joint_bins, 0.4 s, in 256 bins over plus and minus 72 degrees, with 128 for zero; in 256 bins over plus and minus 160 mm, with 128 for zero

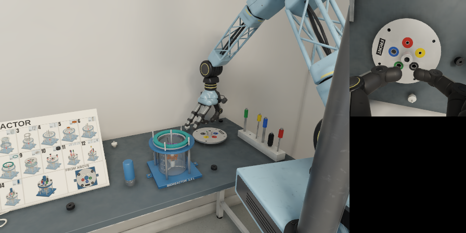R joints 7 36 23 104 -18 44 -89, 699 127 92, -1 1 -100, -41 91 2, 19, tips 0 -22 158, 30 124 157, 0 20 160, -30 123 159. Torso joints 452. Base. Camera -278 473 535, 92 -15 -37, -18 -98 -4

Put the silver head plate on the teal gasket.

128 130 127 128 127 127 129 32 128 128 128 128 128 128 128 128 128 128 128 128 128 128 128 128
